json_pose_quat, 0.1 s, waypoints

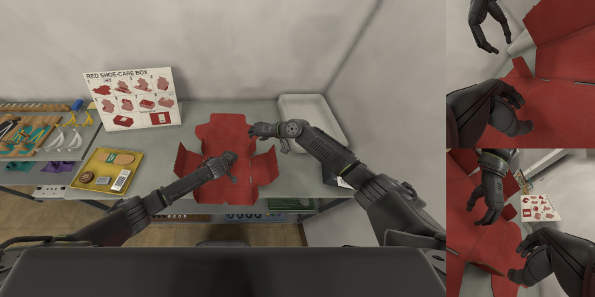R 576 -153 128, 36 6 -93, 27 95 17, 30, tips 13 18 104, 18 61 105, 4 61 105, -10 61 103, -23 63 92. L 493 -44 30, 16 -8 -98, -85 50 -17, 30, tips 13 -18 105, 18 -61 105, 3 -60 106, -10 -61 102, -23 -63 92. Base. Head 0 56. Camera 125 -1 712, 56 0 -83, 0 -100 0
{"right": {"position": [0.576, -0.153, 0.128], "rotation": [0.174, 0.148, 0.972, 0.060], "gripper": 0.030, "thumb": [0.013, 0.018, 0.104], "index": [0.018, 0.061, 0.105], "middle": [0.004, 0.061, 0.105], "ring": [-0.010, 0.061, 0.103], "little": [-0.023, 0.063, 0.092]}, "left": {"position": [0.493, -0.044, 0.030], "rotation": [0.048, -0.494, 0.865, -0.073], "gripper": 0.030, "thumb": [0.013, -0.018, 0.105], "index": [0.018, -0.061, 0.105], "middle": [0.003, -0.060, 0.106], "ring": [-0.010, -0.061, 0.102], "little": [-0.023, -0.063, 0.092]}, "base": [0.000, 0.000, 0.000], "head": [-0.001, 0.977]}

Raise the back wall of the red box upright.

{"right": {"position": [0.592, -0.156, 0.085], "rotation": [0.190, 0.064, 0.979, 0.038], "gripper": 0.029, "index": [0.019, 0.061, 0.105], "ring": [-0.011, 0.061, 0.102], "little": [-0.023, 0.062, 0.092]}, "left": {"position": [0.494, -0.044, 0.031], "rotation": [0.050, -0.499, 0.862, -0.077], "gripper": 0.031, "index": [0.018, -0.060, 0.105], "middle": [0.003, -0.060, 0.105], "little": [-0.023, -0.063, 0.091]}, "head": [0.002, 0.976]}
